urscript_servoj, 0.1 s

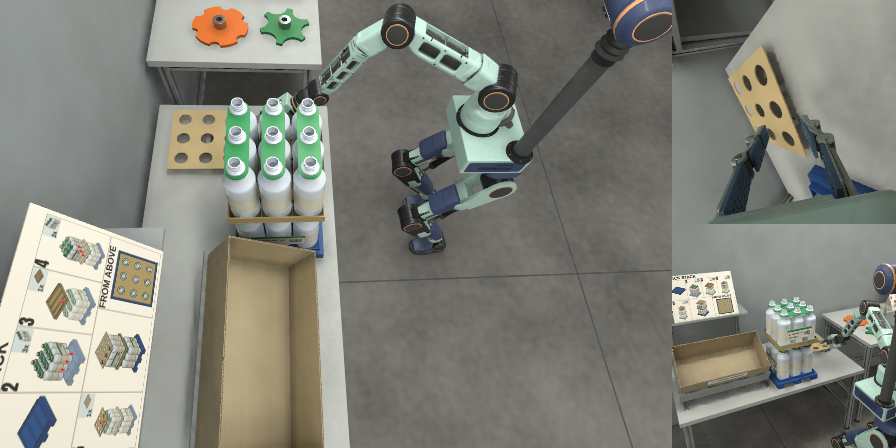R joints 19 65 9 85 -25 -18 -76, 778 -111 700, 76 3 -65, -65 11 -75, 55. Torso joints 267. Base. Camera 659 836 1941, -11 -40 -91, -99 6 9
servoj([0.3318, 1.1349, 0.1605, 1.4787, -0.4343, -0.3169, -1.3282])
rq_move(154)
set_torso([0.267])
set_base([0.000, 0.000, 0.0000])

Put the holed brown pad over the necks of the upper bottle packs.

servoj([0.2615, 1.1552, 0.0539, 1.4751, -0.4266, -0.4215, -1.3198])
